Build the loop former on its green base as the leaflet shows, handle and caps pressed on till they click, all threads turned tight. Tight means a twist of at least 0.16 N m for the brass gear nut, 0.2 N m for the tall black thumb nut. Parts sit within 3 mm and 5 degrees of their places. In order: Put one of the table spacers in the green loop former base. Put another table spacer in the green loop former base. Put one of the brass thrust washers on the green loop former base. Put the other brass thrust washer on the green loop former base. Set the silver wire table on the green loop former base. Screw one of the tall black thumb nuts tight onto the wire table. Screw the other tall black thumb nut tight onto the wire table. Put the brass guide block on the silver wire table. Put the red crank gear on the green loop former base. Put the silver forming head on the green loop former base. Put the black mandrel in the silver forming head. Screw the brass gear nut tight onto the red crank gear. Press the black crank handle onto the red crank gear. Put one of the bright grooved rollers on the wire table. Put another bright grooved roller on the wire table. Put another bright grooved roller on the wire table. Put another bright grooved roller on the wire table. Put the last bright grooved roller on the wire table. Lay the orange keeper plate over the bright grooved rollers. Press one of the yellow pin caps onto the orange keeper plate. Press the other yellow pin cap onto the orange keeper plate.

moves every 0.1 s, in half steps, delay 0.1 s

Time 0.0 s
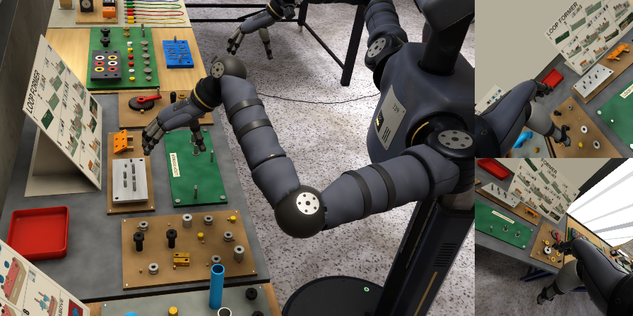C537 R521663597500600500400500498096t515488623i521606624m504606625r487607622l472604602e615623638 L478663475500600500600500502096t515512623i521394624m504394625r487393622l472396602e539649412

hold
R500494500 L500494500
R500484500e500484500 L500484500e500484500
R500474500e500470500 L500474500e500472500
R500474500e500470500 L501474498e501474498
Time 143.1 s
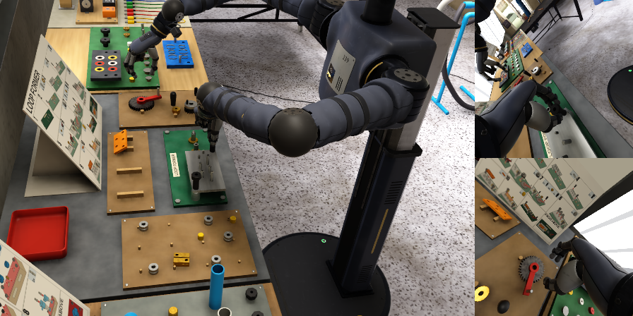C537 R437693614500600500407500463041t515518624i524575625m506575625r490540566l479539560e523632670 L497701538500600500498500400016t516470624i524438625m506438625r490457556l478458551e536635450

L500500500501612498500
L500500500498614499500t499478492e450508596
L500500500498614499500
L500500500498612499500e460484605
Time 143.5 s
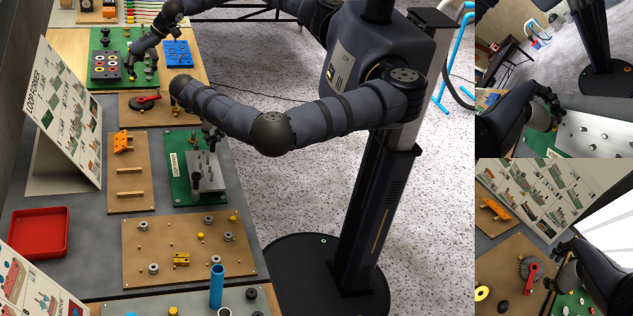C537 R436694614500600500407500463041t515518624i524575625m506575625r490540566l479539560e523632670 L497701538500600501428501431016t516470624i524438625m506438625r490457556l478458551e528642465

L500500500498612499500
L500500500497612501500e477484590
L502500501497612501500
L502498501497602501500
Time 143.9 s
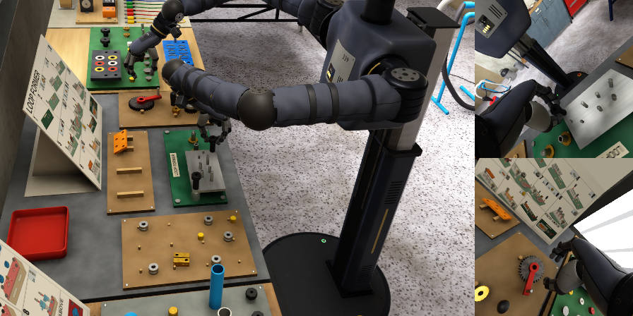C537 R436694614500600500407500463041t515518624i524575625m506575625r490540566l479539560e523632670 L497701538500600502400500505016t515469624i524438625m506438625r490457556l478458551e521640485

L500498500497564501500
hold
hold
hold
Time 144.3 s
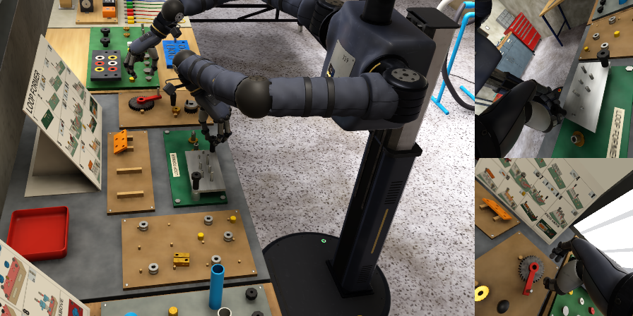C537 R436694614500600500407500463041t515518624i524575625m506575625r490540566l479539560e523632670 L497701539501600501414500551016t515469624i524438625m506438625r490457556l478458551e520638492

L502498501497494501500t500485495i499507497m500507497
L502498501497486501500t500496499i500502499m500502499
L500500500500470500500t500501500i500499500m500499500
L500500500502450501500t500502500i500498500m500498500
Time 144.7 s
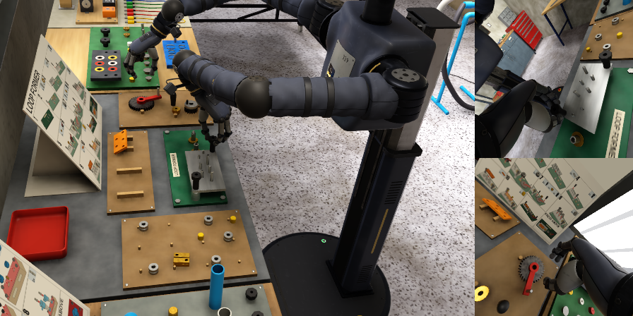C537 R436694614500600500407500463041t515518624i524575625m506575625r490540566l479539560e523632670 L497701539500600500411500547017t515470624i525438625m506437625r490457556l478458551e520638492

L501500498502422501500t500503500i500497500m500497500e505510459
L501500498500400500500t500504500i499495500m500496500
L501500498500390500500t501504500m500496500r500501502l500501501
L501500498500390500500t500502500r500502506l501502505e529510406
